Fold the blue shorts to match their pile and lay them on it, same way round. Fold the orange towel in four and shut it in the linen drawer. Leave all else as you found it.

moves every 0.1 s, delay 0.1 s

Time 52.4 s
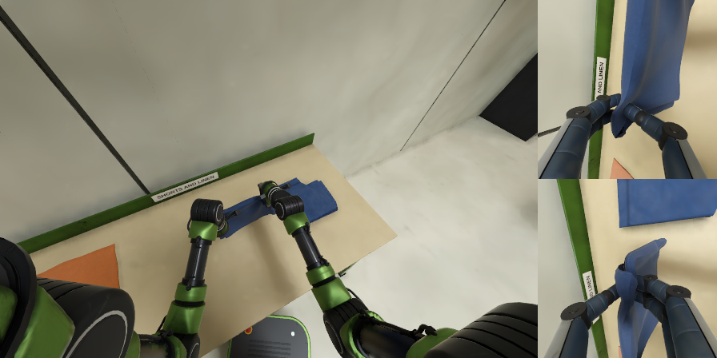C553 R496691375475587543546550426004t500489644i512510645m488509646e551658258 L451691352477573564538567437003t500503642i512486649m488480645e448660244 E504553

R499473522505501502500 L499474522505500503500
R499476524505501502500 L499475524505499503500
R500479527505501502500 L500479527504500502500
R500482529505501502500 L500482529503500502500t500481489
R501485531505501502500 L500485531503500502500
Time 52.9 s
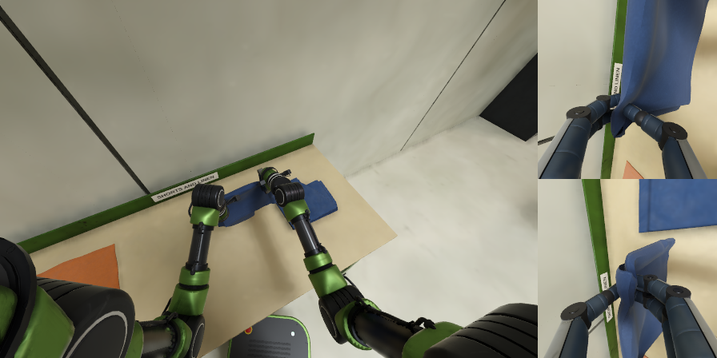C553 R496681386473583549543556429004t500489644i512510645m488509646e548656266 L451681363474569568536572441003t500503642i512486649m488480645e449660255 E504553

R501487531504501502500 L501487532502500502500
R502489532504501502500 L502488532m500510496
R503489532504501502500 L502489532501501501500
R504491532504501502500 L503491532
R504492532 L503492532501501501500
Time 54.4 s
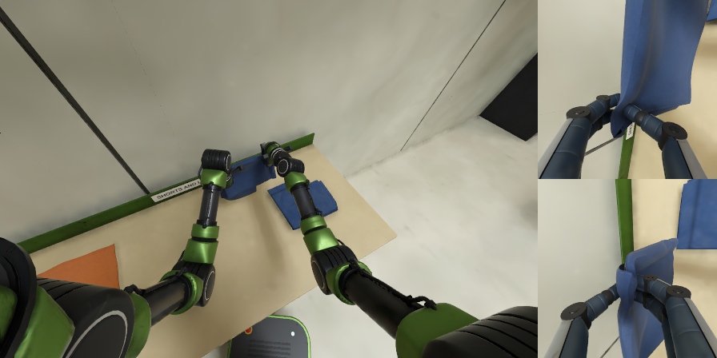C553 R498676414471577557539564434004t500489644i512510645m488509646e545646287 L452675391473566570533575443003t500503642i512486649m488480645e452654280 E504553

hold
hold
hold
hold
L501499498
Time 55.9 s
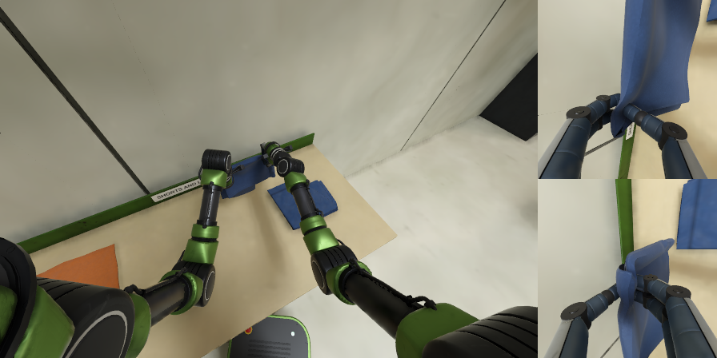C553 R498676414471577557539564434004t500489644i512510645m488509646e545646286 L453676391473566570533575443003t500503642i512486649m488480645e452654280 E504553

hold
hold
hold
hold
hold
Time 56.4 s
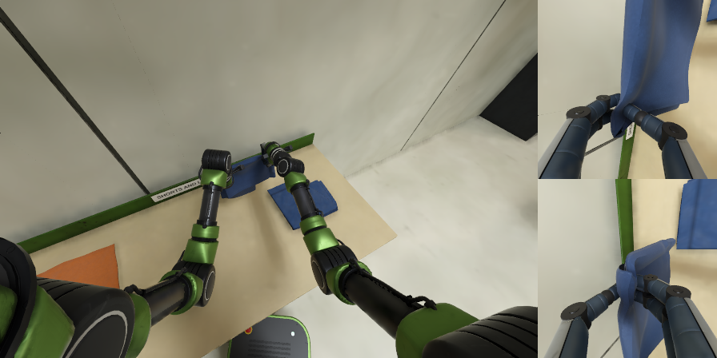C553 R498676414471577557539564434004t500489644i512510645m488509646e545646286 L453676391473566570533575443003t500503642i512486649m488480645e452654280 E504553

hold
hold
hold
hold
hold
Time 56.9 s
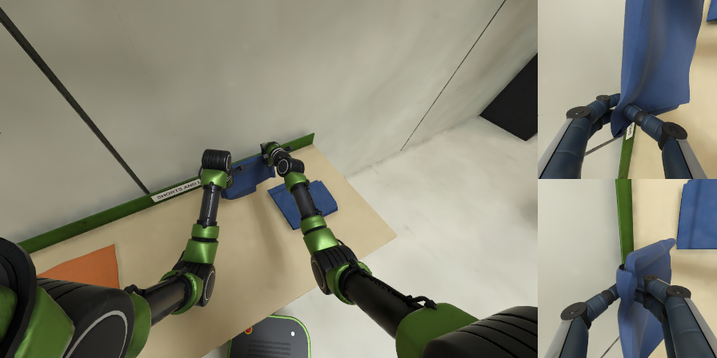C553 R498676414471577557539564434004t500489644i512510645m488509646e545646286 L453676391473566570533575443003t500503642i512486649m488480645e452654280 E504553

hold
hold
hold
hold
hold
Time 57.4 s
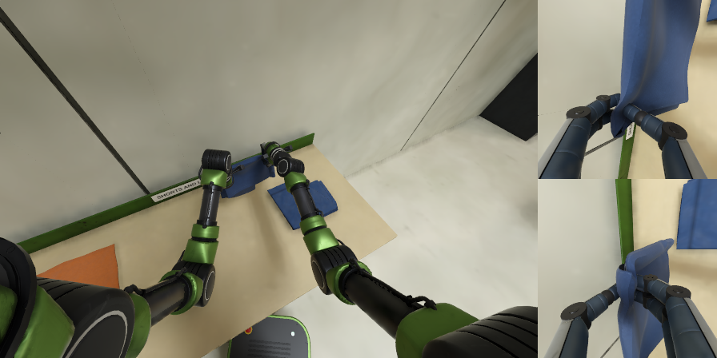C553 R498676414471577557539564434004t500489644i512510645m488509646e545646286 L453676391473566570533575443003t500503642i512486649m488480645e452654280 E504553

hold
hold
hold
hold
hold
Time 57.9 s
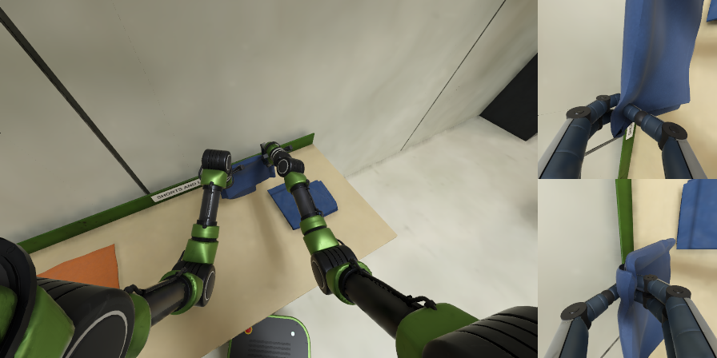C553 R498676414471577557539564434004t500489644i512510645m488509646e545646286 L453676391473566570533575443003t500503642i512486649m488480645e452654280 E504553

hold
hold
hold
hold
hold
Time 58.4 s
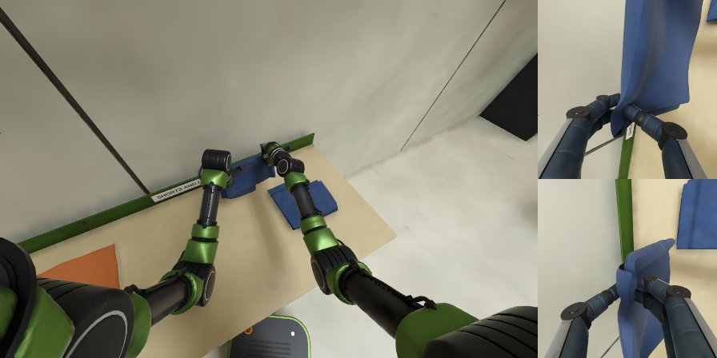C553 R498676414471577557539564434004t500489644i512510645m488509646e545646286 L453676391473566570533575443003t500503642i512486649m488480645e452654280 E504553

hold
hold
hold
hold
hold
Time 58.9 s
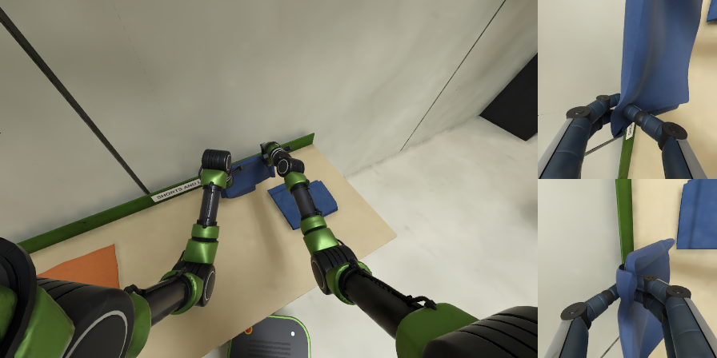C553 R498676414471577557539564434004t500489644i512510645m488509646e545646286 L453676391473566570533575443003t500503642i512486649m488480645e452654280 E504553

hold
hold
hold
B502497500
B506489500
B513479500
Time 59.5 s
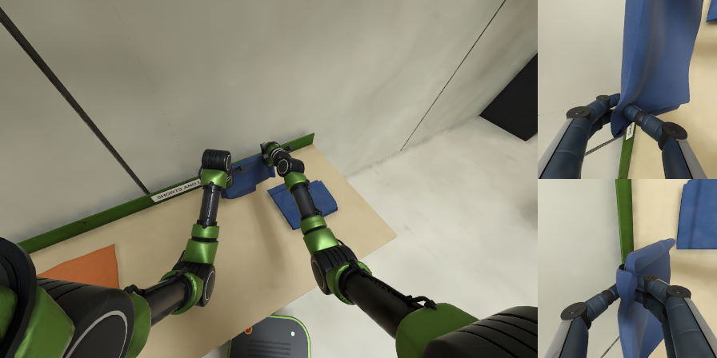C553 R498675414471577557539564434004t500489644i512510645m488509646e547646287 L453675391473566570533575443003t500503642i512486649m488480645e454654281 E504553

R505499501 B519469501
B525461501
B529454500
B532449500
B533446501
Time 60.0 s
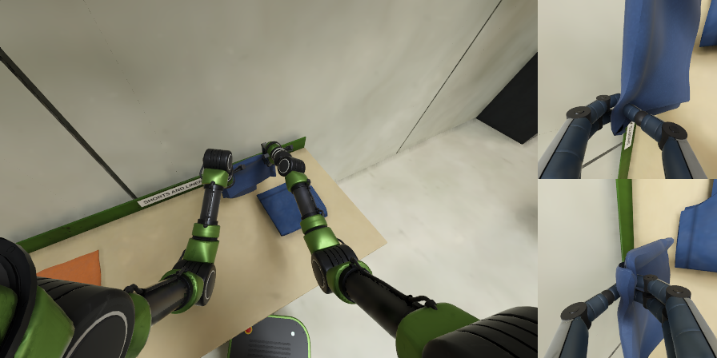C553 R499676414471577557538564434004t500489644i512510645m488509646e548646289 L454676391473566570533575443003t500503642i512486649m488480645e456654282 E504553

B533445501
B532447501
L499498497 B530451501
B527456501
B523463500
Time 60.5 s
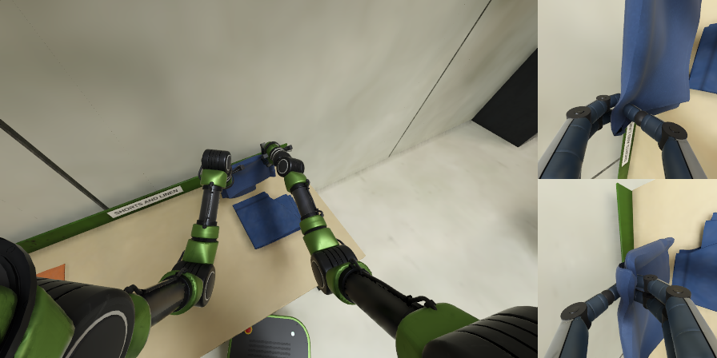C553 R497676414470577557538564434004t500489644i512510645m488509646e546646287 L452675390473566570533575443003t500503642i512486649m488480645e453654281 E504553

B518471500
B512481500
B505492500
hold
hold
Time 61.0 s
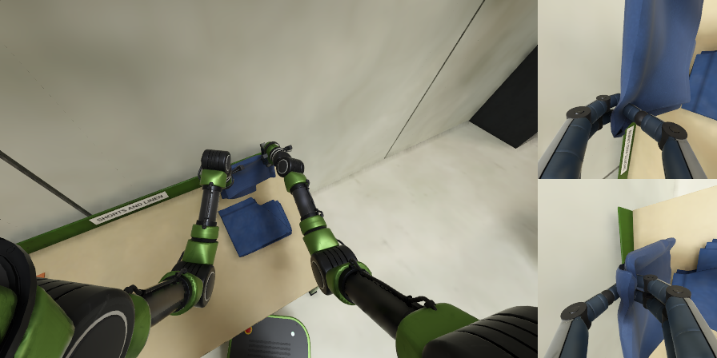C553 R496676413470577557538564434004t500489644i512510645m488509646e542646285 L451675390473566570533575443003t500503642i512486649m488480645e450654278 E504553

hold
hold
hold
hold
hold
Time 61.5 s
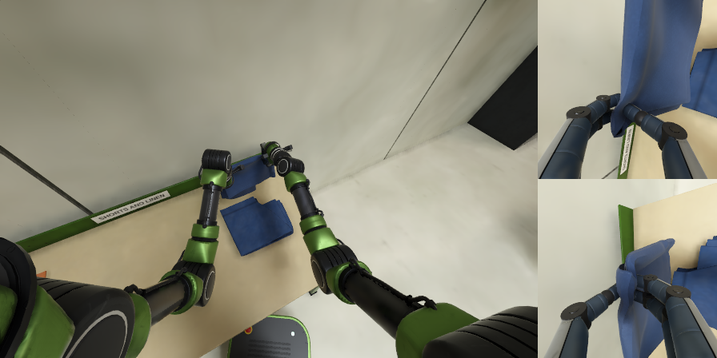C553 R498676414471577557539564434004t500489644i512510645m488509646e545646287 L453676391473566570533575443003t500503642i512486649m488480645e452654280 E504553

hold
hold
hold
hold
hold
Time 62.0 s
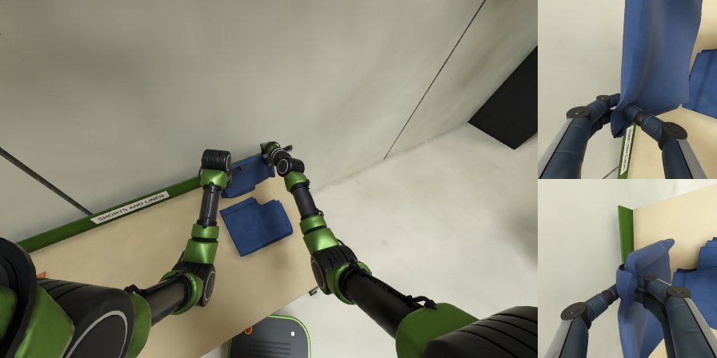C553 R498675414471577557539564434004t500489644i512510645m488509646e545646287 L453675391473566570533575443003t500503642i512486649m488480645e452654280 E504553

R501499499
hold
hold
hold
hold
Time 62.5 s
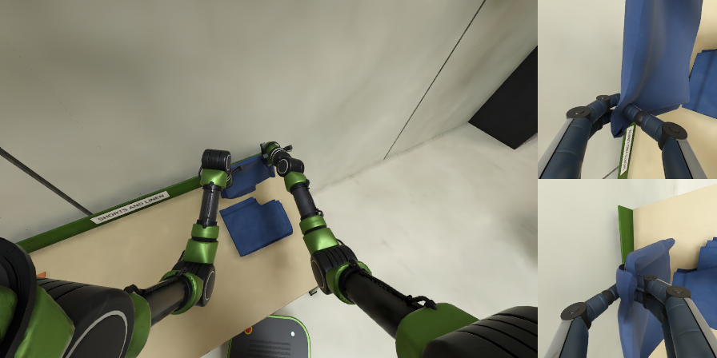C553 R497676414471577557538564434004t500489644i512510645m488509646e544646286 L453675390473566570533575443003t500503642i512486649m488480645e452654280 E504553

hold
hold
hold
hold
hold
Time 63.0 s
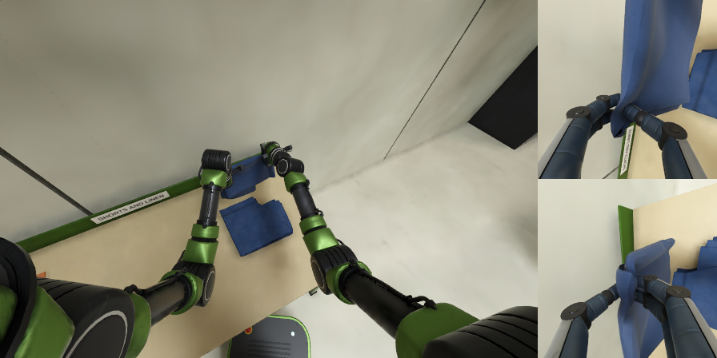C553 R497676414471577557539564434004t500489644i512510645m488509646e544646287 L453676391473566570533575443003t500503642i512486649m488480645e452654280 E504553

R500499501 L499500501
R499501504 L498501505500500501500
R498504509500501501500 L497504511
R498507512499502501500 L496507514499500502500
R498512512499502502500 L496512514499500502500
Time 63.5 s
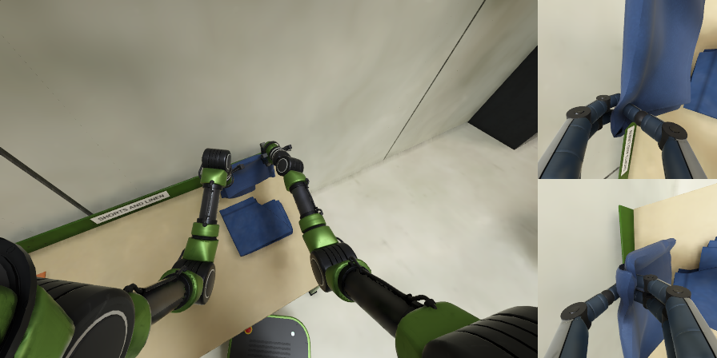C553 R497677416471577557538564433004t500489644i512510645m488509646e544644290 L452677393472566570533575443003t500503642i512486649m488480645e452653283 E504553

R499516510500502502500 L497517512499499503500
R501521503500502501500 L499521505
R503522498 L502522499
R504523493 L503524493
R504523490 L504524490
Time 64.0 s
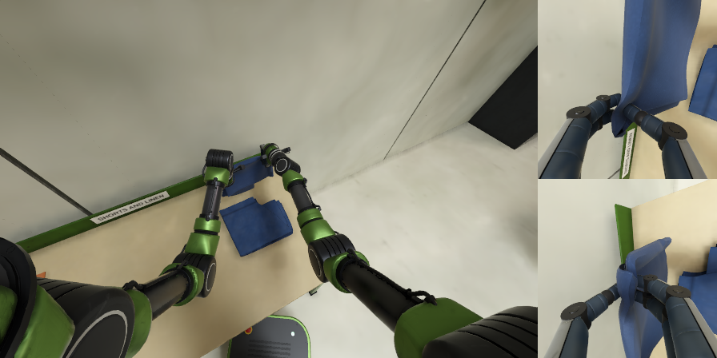C553 R497685419471577557535564432004t500489644i512510645m488509646e543642292 L451685397470566569531575442003t500503642i512486649m488480645e452653283 E504553

R505523488 L504524489
R505522487 L505523487
R506520486501500501500 L505522485
R506520483 L506520483
R507519481 L506519482
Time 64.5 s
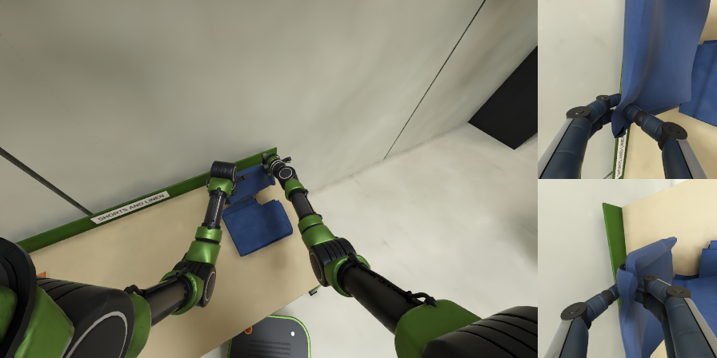C553 R499697414470576557535565432004t500489644i512510645m488509646e544644289 L453697392470566569531575442003t500503642i512486649m488480645e452655277 E504553

R507517481502500500500 L507518481
R507516480 L506518480
R507516480 L507517480
R507516479501500501500 L506517480
R507516479 L506517480
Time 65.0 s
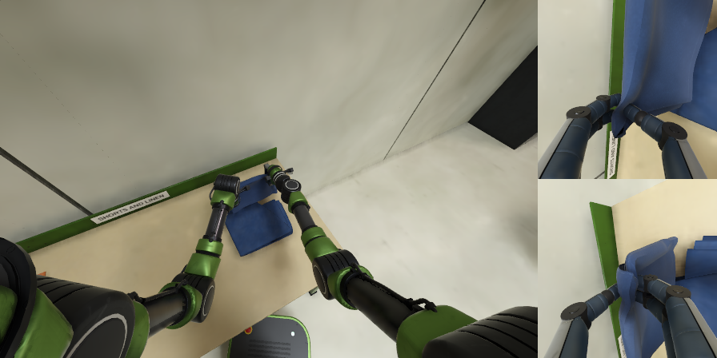C553 R501704407470575558535566433004t500489644i512510645m488509646e546649282 L456704385470566569531575442003t500503642i512486649m488480645e452657270 E504553

R507515479502500501500 L506516479
R507515478 L506515478
R506513479502500501500 L506513479
R506511480 L505512480
R505509484 L504509484
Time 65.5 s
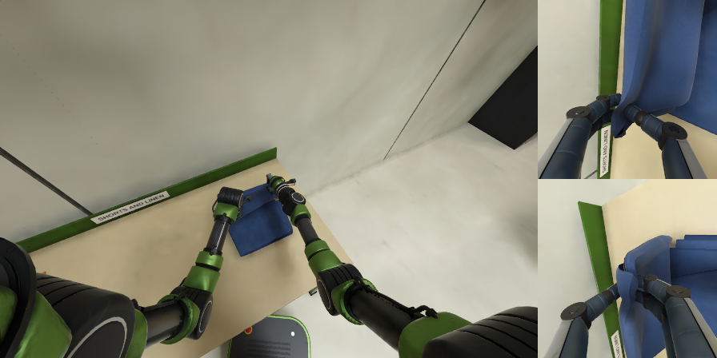C553 R503711399469574560534567434004t500489644i512510644m488509646e548653274 L458711376470566569531575442003t500503642i512486649m488480645e451659262 E504553

R503506488 L503507488
R502503493 L501504493
hold
L500500498
hold
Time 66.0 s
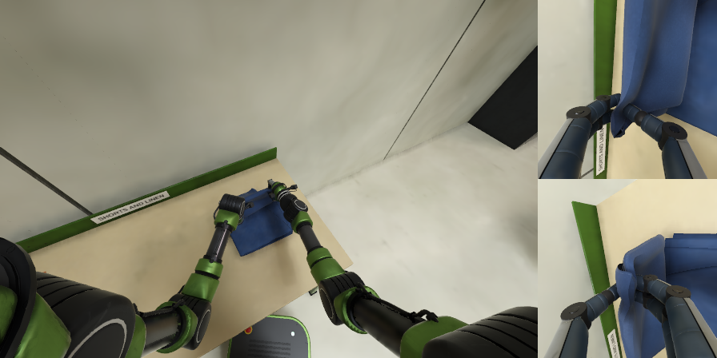C553 R505714395469574560534568435004t500489644i512510644m488509646e549654272 L459714373470566569531575442003t500503642i512486649m488480645e451659260 E504553

hold
R501500495501500500500 L501501495
R503503492 L502503492
R505506487 L504506487
R506508483501500501500 L505507484
R508510480 L507509480
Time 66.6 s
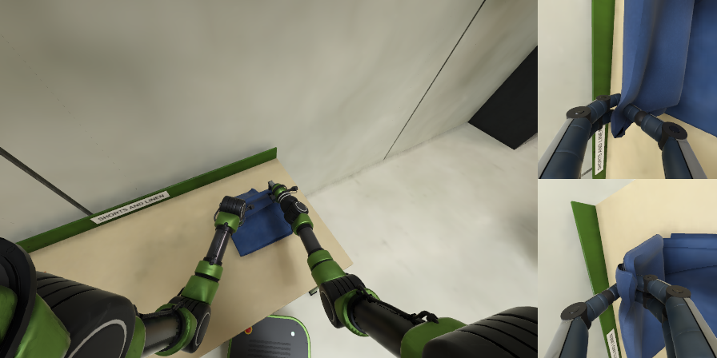C553 R505716392469573561534568435004t500489644i512510644m488509646e550655268 L460715370470566569531575442003t500503642i512486649m488480645e450659257 E504553

R508511479502500501500 L508511478
R509512478 L508512478
R509513477502501501500 L508513477
R510513477 L508513477
R509513478 L509514477
